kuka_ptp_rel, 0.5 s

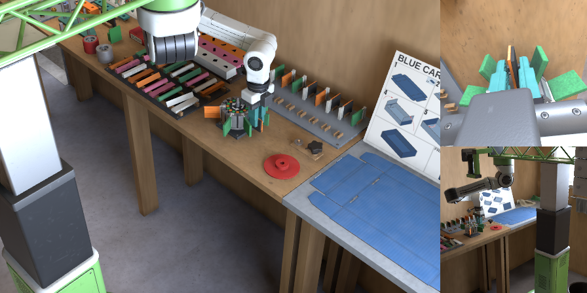R joints -60 78 115 120 -66 -75 26, 641 -3 65, 0 0 -100, -100 3 0, 18. Torso joints 539. Base. Camera -415 -911 1161, 53 54 -65, 70 -71 -1

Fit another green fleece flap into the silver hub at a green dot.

PTP_REL {A1 -0.94, A2 2.84, A3 -4.55, A4 0.61, A5 -5.06, A6 -2.05, A7 -1.46}
GRIP(23.9)
